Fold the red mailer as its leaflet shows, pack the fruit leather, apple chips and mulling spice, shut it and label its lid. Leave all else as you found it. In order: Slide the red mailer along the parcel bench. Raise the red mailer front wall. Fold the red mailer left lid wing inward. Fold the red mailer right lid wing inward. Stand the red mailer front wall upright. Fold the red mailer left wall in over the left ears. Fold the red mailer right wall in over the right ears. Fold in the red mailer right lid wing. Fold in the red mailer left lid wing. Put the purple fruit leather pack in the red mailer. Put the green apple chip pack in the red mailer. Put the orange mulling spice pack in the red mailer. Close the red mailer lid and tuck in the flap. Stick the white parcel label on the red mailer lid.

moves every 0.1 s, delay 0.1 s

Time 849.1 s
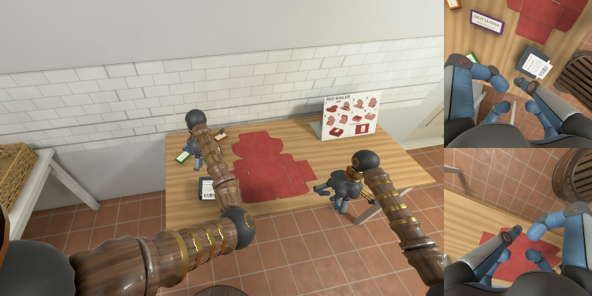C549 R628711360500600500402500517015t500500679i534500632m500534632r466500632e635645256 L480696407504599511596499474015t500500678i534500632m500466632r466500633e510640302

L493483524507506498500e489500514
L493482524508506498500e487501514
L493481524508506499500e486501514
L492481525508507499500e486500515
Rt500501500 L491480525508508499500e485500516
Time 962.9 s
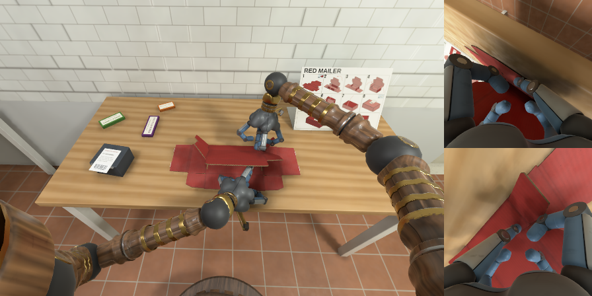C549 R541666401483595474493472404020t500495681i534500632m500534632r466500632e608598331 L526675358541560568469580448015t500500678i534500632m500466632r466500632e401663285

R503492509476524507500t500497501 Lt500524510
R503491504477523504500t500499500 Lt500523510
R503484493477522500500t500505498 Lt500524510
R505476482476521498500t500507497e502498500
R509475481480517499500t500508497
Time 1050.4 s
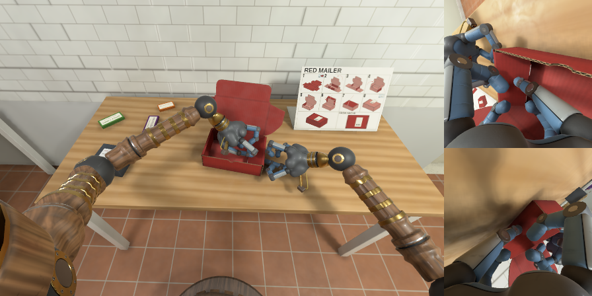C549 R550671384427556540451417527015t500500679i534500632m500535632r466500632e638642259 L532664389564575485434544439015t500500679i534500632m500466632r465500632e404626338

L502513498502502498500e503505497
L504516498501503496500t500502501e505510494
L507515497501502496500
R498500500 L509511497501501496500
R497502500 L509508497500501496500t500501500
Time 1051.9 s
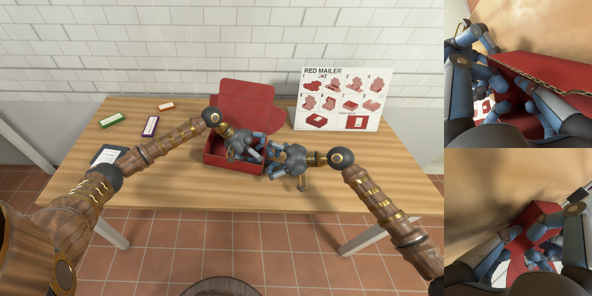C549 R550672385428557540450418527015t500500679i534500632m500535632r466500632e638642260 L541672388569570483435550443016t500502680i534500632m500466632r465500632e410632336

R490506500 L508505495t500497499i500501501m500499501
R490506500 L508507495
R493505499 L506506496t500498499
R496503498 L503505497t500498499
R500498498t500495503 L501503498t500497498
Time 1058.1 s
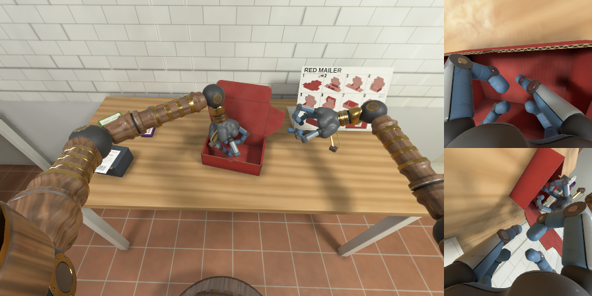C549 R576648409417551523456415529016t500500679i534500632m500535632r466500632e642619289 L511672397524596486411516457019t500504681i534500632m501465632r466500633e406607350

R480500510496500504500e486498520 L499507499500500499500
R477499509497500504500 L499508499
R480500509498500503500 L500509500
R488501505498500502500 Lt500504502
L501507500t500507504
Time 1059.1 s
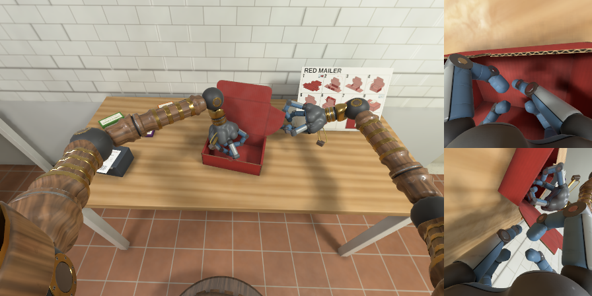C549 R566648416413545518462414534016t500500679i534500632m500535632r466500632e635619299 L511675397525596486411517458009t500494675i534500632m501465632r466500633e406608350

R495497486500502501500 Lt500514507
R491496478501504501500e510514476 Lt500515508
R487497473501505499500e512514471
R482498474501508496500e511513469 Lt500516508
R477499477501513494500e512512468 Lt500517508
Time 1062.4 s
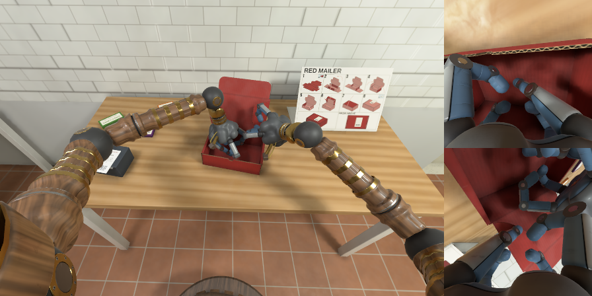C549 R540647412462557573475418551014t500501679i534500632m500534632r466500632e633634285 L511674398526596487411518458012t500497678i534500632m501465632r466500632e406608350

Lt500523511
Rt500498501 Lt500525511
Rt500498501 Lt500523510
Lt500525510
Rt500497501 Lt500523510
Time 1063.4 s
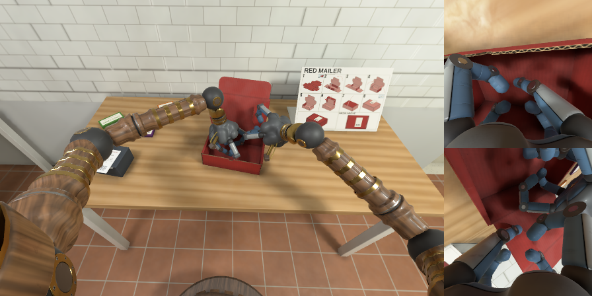C549 R540647411460557572474418551015t500500678i534500632m500534632r466500632e635633283 L512674398526596487411518458014t500499677i534500632m501465632r466500632e406608350

R520500481501480503500 Lt500521509
R523500488502482504500 Lt500522509
R522500495503484504500t500501499 Lt500523510
R522501498503484504500 Lt500519510
R522500502503485505500t500501499e502497500
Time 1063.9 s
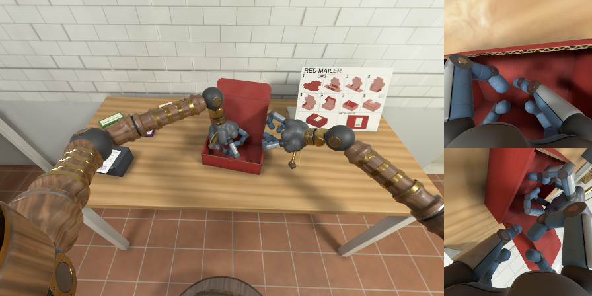C549 R549647401435551556463414536016t500499679i534500632m500534632r466500632e651620274 L511675398526596487411518458013t500498677i534500632m501465632r466500632e406608350

R519499504503488505500e496505502 Lt500518509
R510499502e495506503 Lt500521509
Lt500520509
hold
Lt500519509
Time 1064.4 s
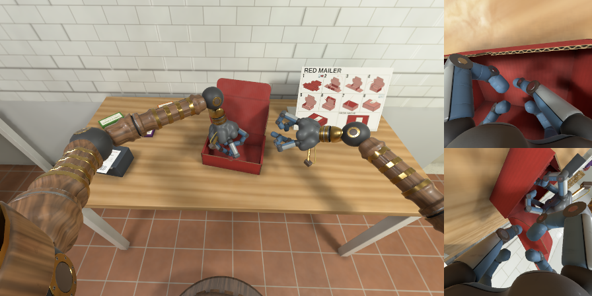C549 R557647402424545546463411526015t500500678i534500632m500534632r466500632e651621273 L511674398526596487411518458013t500498677i534500632m501465632r466500632e406608350

R505498498498501496500e502495502 Lt500518509
R519493494495505488500e512480501 Lt500517509
R523491494494508485500e517469502 Lt500516509
R506494500498505492500 Lt500516508
R487499506501501500500 Lt500517508
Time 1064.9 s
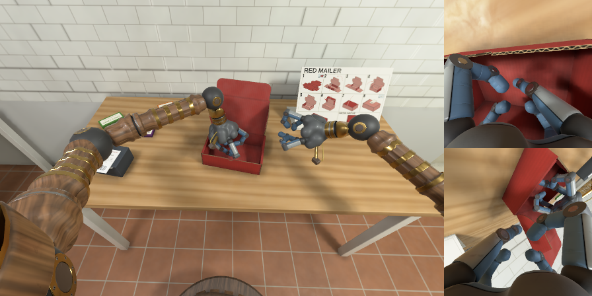C549 R564645400435559549453419535015t500500678i534500632m500534632r466500632e655613273 L511674398526596487411518458012t500497677i534500632m501465632r466500632e406608350

R476501510502500503500
R477500509503500503500
R487500504
R497499500 Lt500517509
hold
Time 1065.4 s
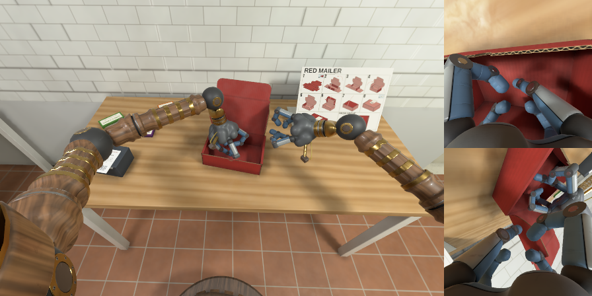C549 R555645404433555550456416532015t500500678i534500632m500534632r466500632e652616277 L511675398526596486411518458012t500497676i534500632m501465632r466500632e406608350

Lt500518509
R495500501500502500500
R484500502500507500500e498499506 Lt500518508
R475500502500512500500
R474500504500515500500 Lt500520509
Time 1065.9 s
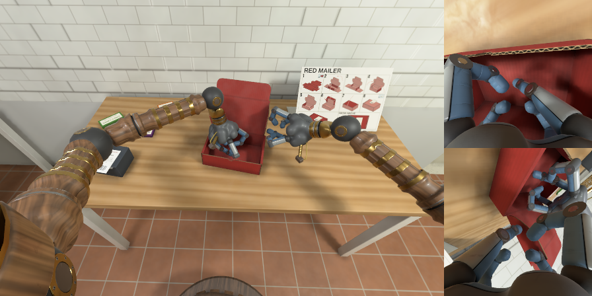C549 R551645405437555555458416535015t500500678i534500632m500534632r466500632e651616278 L511674398525596486411518458012t500497677i534500632m501465632r466500632e406608350

R476500507500517500500t500501500
R479501512500517499500
R483502515500516499500
R487503518500516499500 Lt500520509
R491503517500514499500
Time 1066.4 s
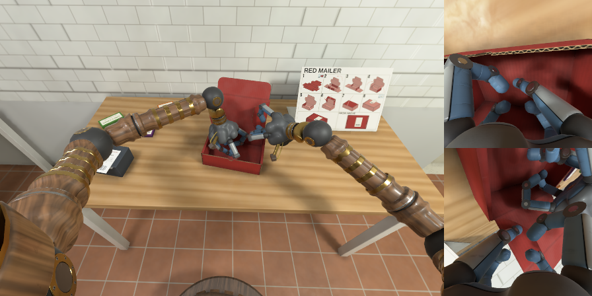C549 R541646411456555571470417546014t500500678i534500632m500534631r466500632e640627284 L511674398526596487411518458012t500497677i534500632m501465632r466500632e406608350

R496502510501508500500
R499501503501503500500 Lt500518509
hold
Rt500499501 Lt500517509
Lt500516509
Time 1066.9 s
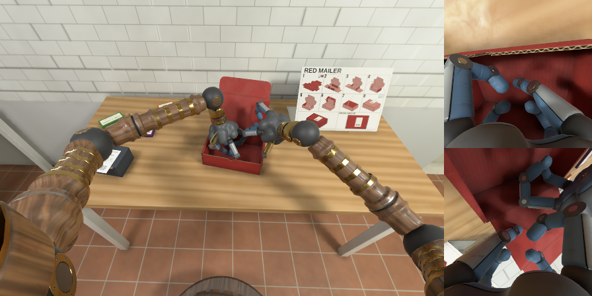C549 R540647415463555575474417549014t500501678i534500632m500534631r466500632e633633287 L511675398526596486411518458013t500498676i534500632m501465632r466500632e406608350

Lt500515508
Rt500498501 Lt500516508
Rt500500499 Lt500518508
hold
Rt500498501 Lt500518509
Lt500518509
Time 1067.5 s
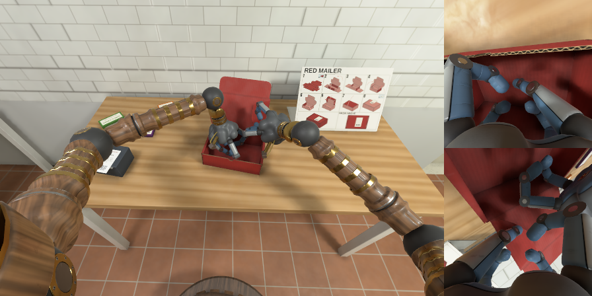C549 R540647415464555575474417549013t500501678i534500632m500534631r466500632e633633287 L511675398526596486411518458012t500497676i534500632m501465632r466500632e406608350

Rt500497502 Lt500517509
Lt500516508
Rt500497501 Lt500515508
Rt500497501
Lt500514508
Lt500516508
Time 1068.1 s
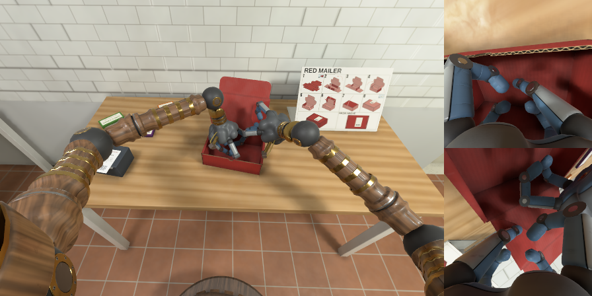C549 R540647415464555575474417549014t500500678i534500632m500534631r466500632e633633287 L511675398526596486411518458011t500496676i534500632m501465632r466500632e406608350

Lt500517508
Lt500516507
Lt500519509
Lt500517509
Lt500518509
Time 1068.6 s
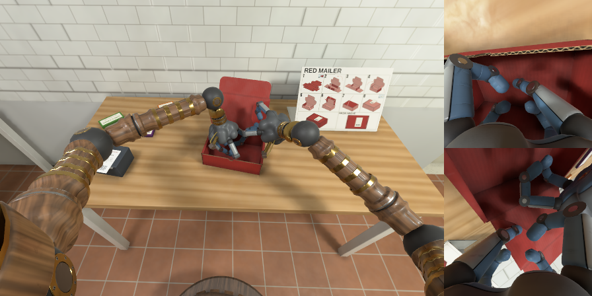C549 R540647415464555575474417549015t500500678i534500632m500534631r466500632e633633287 L511675398526596486411518458012t500497676i534500632m501465632r466500632e406608350

Lt500517509
Lt500518509
hold
R501500497500498500500 Lt500519509
R505498488500491500500 Lt500518508
R510496480500485501500t500499501e532474487 Lt500519508
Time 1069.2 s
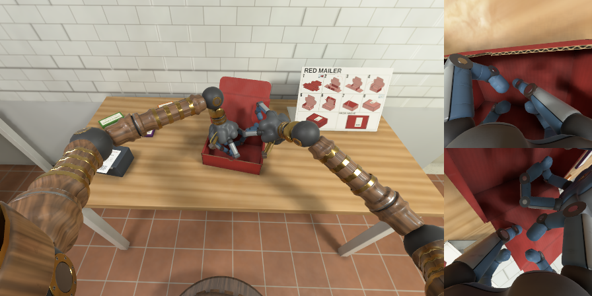C549 R540647415463555575474417549015t500500678i534500632m500534631r466500632e633633286 L511674398526596486411518458011t500496677i534500632m501465632r466500632e406608350

R516496479500482502500e538465485 Lt500519509
R520497483500481503500t500500501e531472484 Lt500521510
R521498490501482504500e517487486 Lt500520510
R520500495502483504500t500501499e507498489 Lt500521509
R521500498503483504500t500501499e501503494 Lt500521509
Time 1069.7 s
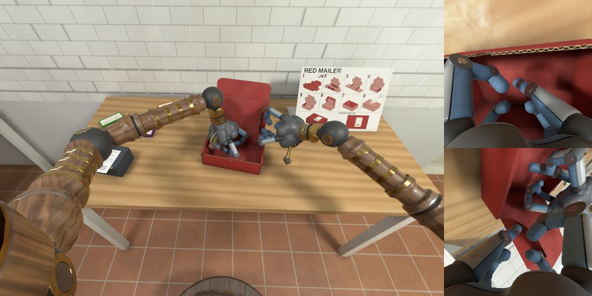C549 R548646406440553560463415538016t500498680i534500632m500534631r466500632e648622278 L511674398526596487411518458012t500497677i534500632m501465632r466500632e406608350

R522501502503484505500t500501499e493511499 Lt500522510
R520501504502487506500e490513503
R510500502501493504500 Lt500521510
Lt500522510
Lr499500500
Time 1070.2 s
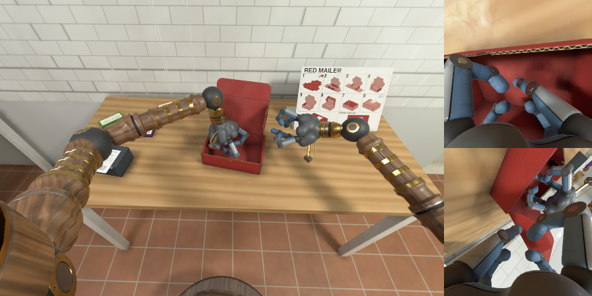C549 R557646405423545546463410525015t500500679i534500632m500534631r466500632e646625275 L511674398526596487411518457013t500498677i534500632m501465632r466500632e406608350

hold
L500507497
L500501497t500523510
L499494496
L499485497
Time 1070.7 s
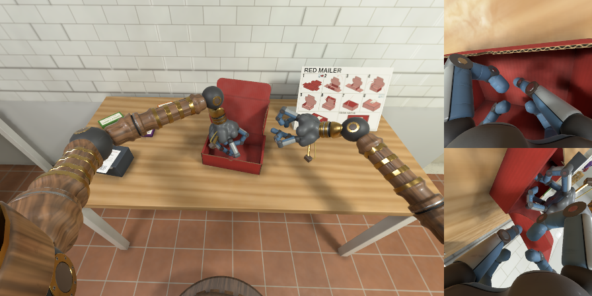C549 R557646405423545546463411525015t500500679i534500632m500534631r466500632e646625275 L512673398526596486411518457016t500501679i534500632m501465632r466500632e406608350

L499478498t500515506e501486506
L499475499t500494498
R496499496499501498500 L497476499t500484494
R487499490495504495500 L496479499t500483493
R478498485491507491500 L495480500t500488494
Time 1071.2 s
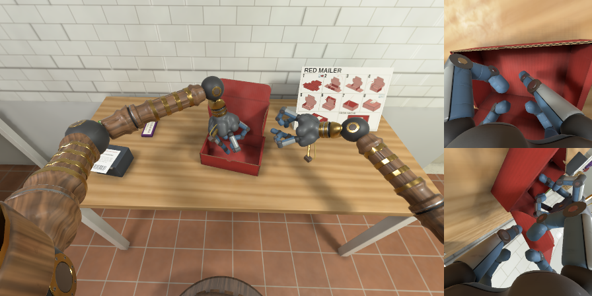C549 R557646405424546546462411525015t500500679i534500632m500534631r466500632e647625275 L511663397525596486411517457028t500513685i534500632m501465632r465500632e404602352

R473498484487509489500e504479519 L491482501500500500500t500494497
R472498486485510489500e491492526 L487483501t500497498
R473499488484511489500e482500531 L487485501
R471500489482512489500m500500501e474500539 L484485502
R466503488478515487500e469488553 L478484505
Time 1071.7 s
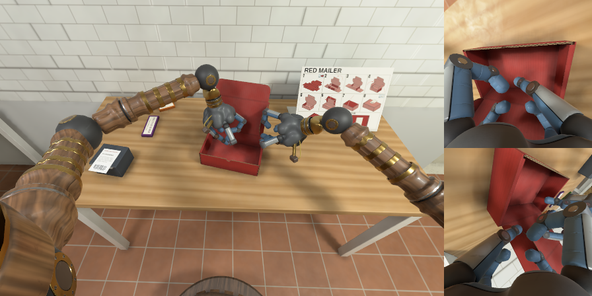C549 R544646397442569543454429552015t500500679i534500632m500534631r466500632e646617285 L506653398525596486411517457015t500500679i534500632m501465632r465500632e401598352

R462504488476516486500e465472564 L473484506
R464505492479515487500e463469560 L469488508502501498500
R470508496483513489500 L467493510505502495500
R479516500489508492500 L465495512508505489500e467512476
R488523504495504495500 L463496513512508484500
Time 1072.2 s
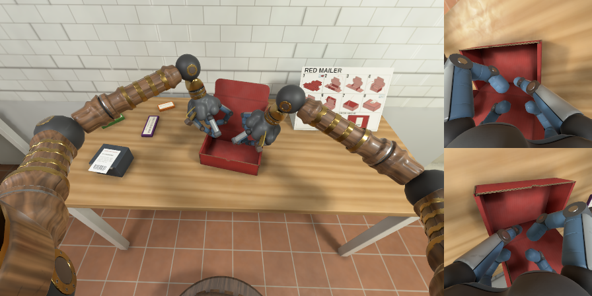C549 R527650392470592524461466586015t500500679i534500632m500534632r466500632e629607313 L492647402528595489411522459015t500500678i534500632m501465632r465500632e390596346

R494529505497501496500 L463496515515511481500
R497531505497499495500 L465498516517513479500
R498529504496498494500e483500511 L468500516519515478500
R497524502495496494500e482495514 L472501516520516479500
R498519501494495494500 L479501515519516482500
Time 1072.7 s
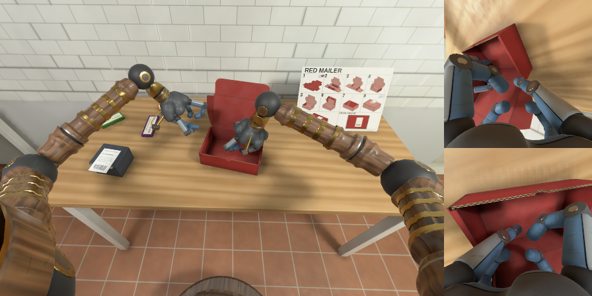C549 R523666395480597515460478589015t500500679i534500632m500534632r466500632e619608320 L473645412560580504421561491015t500500678i534500632m501465632r465500632e373614325

R499517501493495493500 L487501515518516486500
R500515501493496496500 L497502521519519489500e515507509
R501512501493498499500 L506503530520521492500
R502507500 L511503534519520494500
R501505499498500501500 L513503534516519495500
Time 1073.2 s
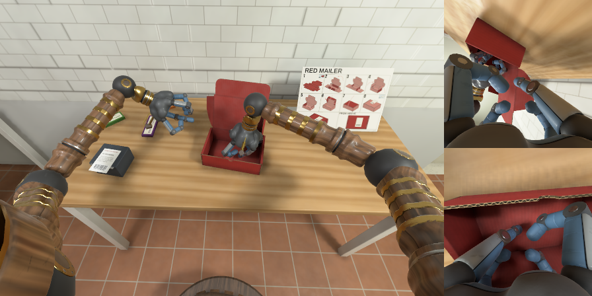C549 R523674396489599502452493587014t500501678i534500632m500534632r466500632e610605326 L468645424581559503445573540015t500500678i534500632m501465632r465500632e379622324

R501506499 L512503534515517496500
Rt500496502 L510502525511512497500
R500506499t500495503 L505500511
Rr499500501
Rt500494503 L500499499501499501500
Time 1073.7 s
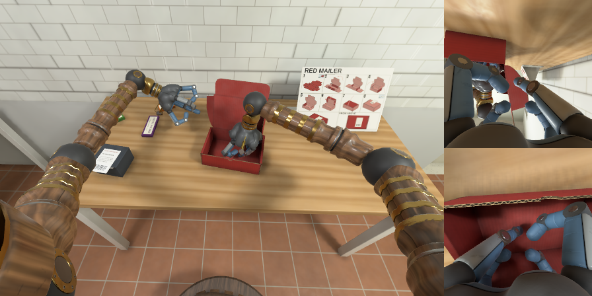C549 R523675396489599500451495587012t500503677i534500632m500534632r466500632e609605327 L473647438585552493465565567015t500500678i534500632m501465632r465500632e394615340

Rt500493504
Rt500492504 L505500507501502499500e511491511
Rt500492504 L509501518502505496500e527482523
Rt500491504 L513501523504505494500e536480529
Rt500490505 L514502520505503494500
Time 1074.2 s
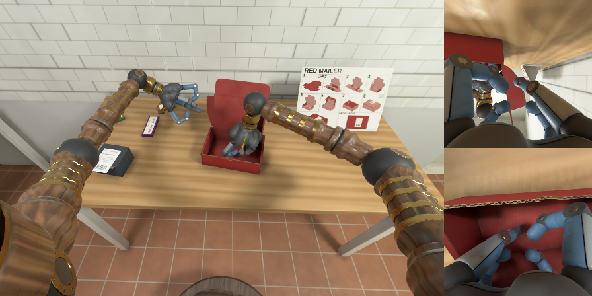C549 R523675396489599500451495587012t500503677i534500632m500534632r466500632e609605327 L474647442586550491469564570015t500500678i534500632m501465632r465500632e399612345

Rr499499500 L516501513506501493500
R500506499499500500500t500492505 L526500502505501492500
L533501493504502492500
Rt500490506 L531501488503504491500
Rt500489506 L519500485501504490500
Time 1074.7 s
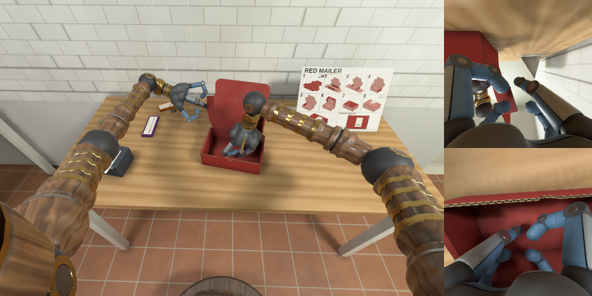C549 R523675396490599499451495587012t500503677i534500632m500534632r466500632e609605327 L485648448591540491481562576015t500500678i534500632m501465632r465500632e411612350

Rt500489505 L501499484500504490500
L488499484496502491500
Rt500488506 L485500487489498493500e494506495
Rt500487506 L487501489483496496500
L489501489480495497500
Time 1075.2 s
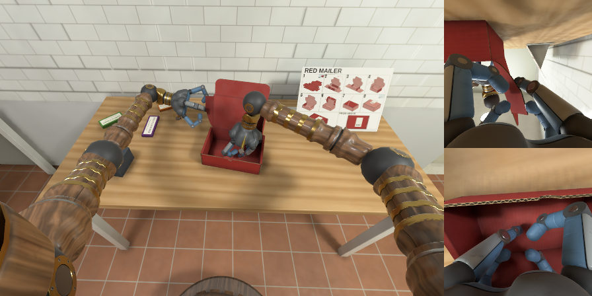C549 R523675396490599499451495587013t500502677i534500632m500534632r465500632e608605327 L487647440597522486495568573015t500500678i534500632m501465632r465500632e411619346

L491501487478494498500
Rt500487507 L492501484477493500500t500499500
Rt500489506 L493499481476492502500
Rt500488506r500501499 L497498477476490504500e475522469
Rt500486507 L501497475479488506500
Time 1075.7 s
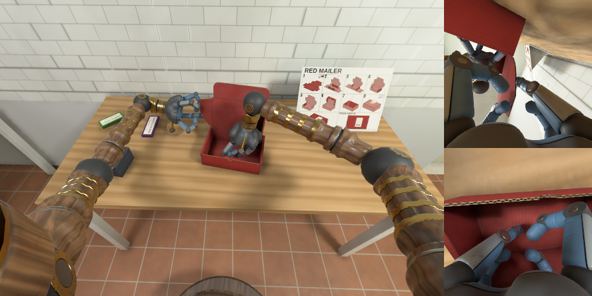C549 R523675396489599499451495587013t500502678i534500632m500534632r465500632e609605327 L482648432598516491489592537015t500500679i534500632m501465632r465500632e402629335

L507496475485487506500
Rt500486507 L515496474490486506500m497500500
Rr500500501 L524496475490484508500m497501500
R500509499500501501500t500487506 L531498477489482510500t500497498e488514472
Rm499501500 L530497487491481509500m499501500e489505484
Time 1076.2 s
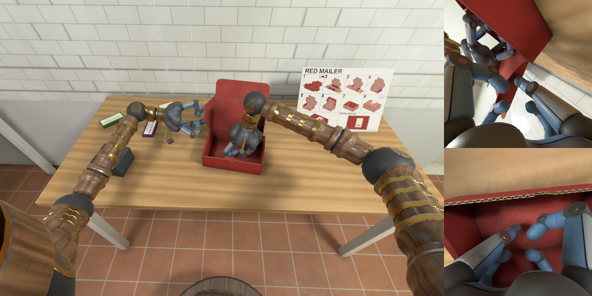C549 R523674396490599500451495587015t500499679i534500632m500533632r465501631e609605327 L486647421595528514471596505016t500500679i534500632m501465632r465500632e391643312

Rt500486506 L529498494492483508500m499500500e495499496
Rt500488505 L527500502493485507500e500496506
Rt500487505 L525502507495485507500t500501501e504495511
L521503511497486506500t500502501e508497513
Rr500499500 L517503513498487504500t500502502e511499512
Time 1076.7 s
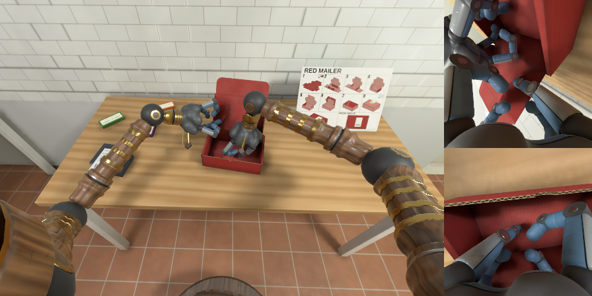C549 R523674396489599500452495587015t500499679i534500632m500534632r465501632e609605328 L499647420581545538460589479013t500498677i534500632m500466632r465500632e387643309

Rt500489506 L510502509498492502500
Rt500486507 Lt500503502
Rt500489506 Lt500501500
Lt500502501
Lt500503501
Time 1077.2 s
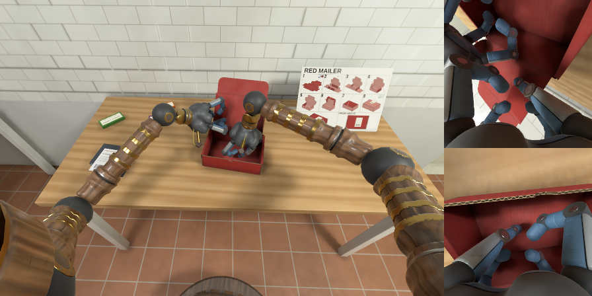C549 R523674396489599500452495587016t500499679i534500632m500534632r466500632e609605328 L503647424574549546460587472014t500499679i534500632m500466632r465500632e390643312

hold
Rr500500499
Lt500502501
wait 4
Rt500489505r500500501
hold
hold
hold
Lt500501500
hold
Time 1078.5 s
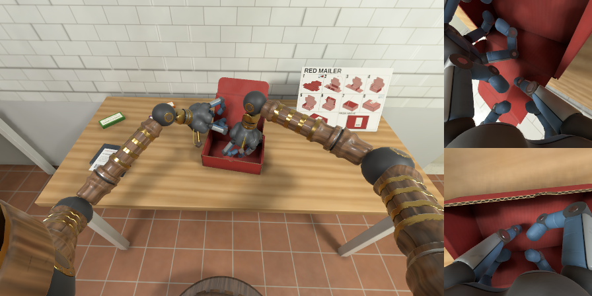C549 R523674396489599500452495587015t500500679i534500632m500534632r466500632e609605328 L503647424574549546460587472015t500500679i534500632m500466632r465500632e390643312

Rr501500500
hold
hold
Rr499500500
Rt500490505r499500500
Lt500500501
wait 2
Lt500502501
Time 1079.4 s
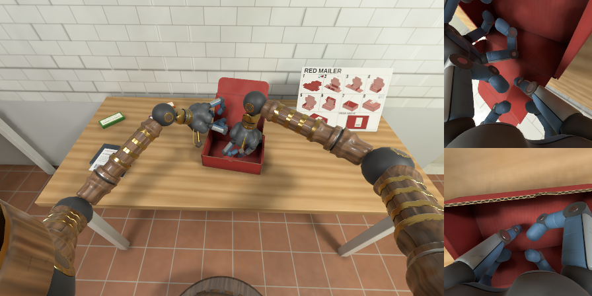C549 R523674396489599500452495587015t500500679i534500632m500534632r466500632e609605328 L503647424574549546460587472014t500500679i534500632m500466632r465500632e390643312

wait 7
Lt500503501
L499500499500501500500
Rt500489504 L493498492501507501500t500502500
L484496486501513502500
L477496488500517502500
